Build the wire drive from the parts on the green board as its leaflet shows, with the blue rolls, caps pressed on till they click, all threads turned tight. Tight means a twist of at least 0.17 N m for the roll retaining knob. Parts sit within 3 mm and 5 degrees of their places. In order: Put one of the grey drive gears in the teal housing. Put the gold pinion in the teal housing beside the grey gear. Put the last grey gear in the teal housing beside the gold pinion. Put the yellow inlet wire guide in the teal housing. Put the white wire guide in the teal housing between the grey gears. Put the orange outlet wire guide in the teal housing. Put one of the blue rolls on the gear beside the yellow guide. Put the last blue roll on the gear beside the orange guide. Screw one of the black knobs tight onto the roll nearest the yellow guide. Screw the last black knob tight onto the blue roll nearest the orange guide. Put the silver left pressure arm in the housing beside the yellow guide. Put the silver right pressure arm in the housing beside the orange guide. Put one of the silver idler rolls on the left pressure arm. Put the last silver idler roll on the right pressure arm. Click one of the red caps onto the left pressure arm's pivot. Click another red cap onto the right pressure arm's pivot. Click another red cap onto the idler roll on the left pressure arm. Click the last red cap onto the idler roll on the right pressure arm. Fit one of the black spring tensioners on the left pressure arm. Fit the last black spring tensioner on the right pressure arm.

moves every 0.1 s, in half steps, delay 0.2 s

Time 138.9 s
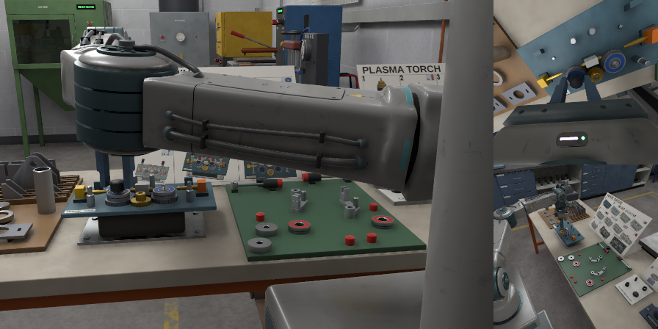C515 R441567458499600501598501480033e468517374

R500500500500384500500
R502500501500384500500e501498498
R500498500501384498500
R500500500501386498500e501498496
R500500500500386500500
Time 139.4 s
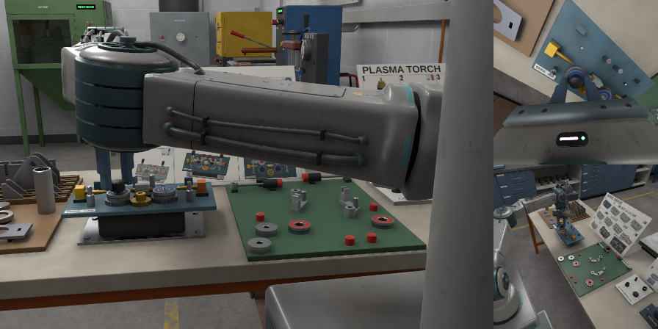C515 R441567458499600501557500582033e468516375

R502500501500384500500e501496503
R500498500502384501500
R500500500503384499500e500498496
R501500498501384498500
R502502501501384498500e501498498
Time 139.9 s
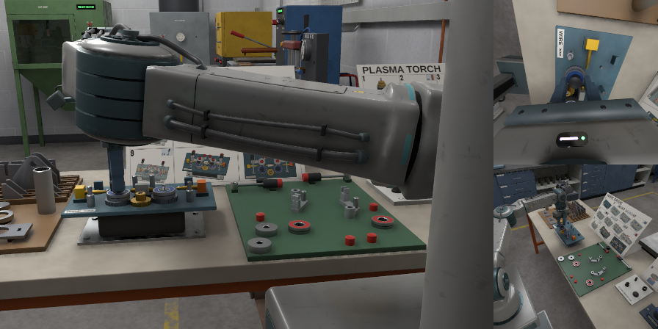C515 R441567458499600501457499590033e469514375

R500498500500386500500
R500498500500406500500e501500498
R500498500500442500500
R502502501500470500500
R500500500500480500500
